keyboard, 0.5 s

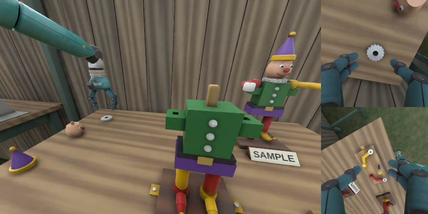R 468 54 -31, 0 100 1, -54 1 -84, 59, tips 0 -39 145, 12 38 146, -12 38 146. L -282 201 500, 1 100 0, -100 1 1, 69, tips 0 43 146, 12 -43 147, -12 -43 147. Base. Head 25 22. Camera 1057, 0 38 93, 100 0 0

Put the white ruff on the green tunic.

L> a2 f20 w2
